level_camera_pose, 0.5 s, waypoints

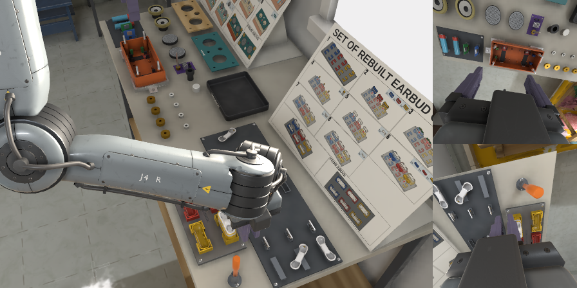R 63 723 404, 0 100 0, -93 0 -36, 14. L -242 606 1039, 0 100 0, 36 0 -93, 94. Base. Camera 1552, 0 75 66, 100 0 0
R516681351500600500407500464014 L440652510500600500536500407094 B500500500

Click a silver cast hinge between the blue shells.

R526686349500600500407500464014
